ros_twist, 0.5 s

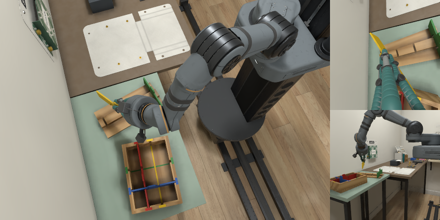R 651 71 159, 42 -59 -69, -82 -57 -1, 10. Base. Camera 601 475 1024, -11 -36 -93, -95 32 -1

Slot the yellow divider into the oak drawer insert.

twist: {linear: {x: -0.010, y: 0.084, z: 0.001}, angular: {x: 0.00, y: -0.01, z: 0.71}}
gripper: {position: 0.000}
cmd_vel: {linear: {x: 0.000, y: 0.000}, angular: {z: 0.000}}
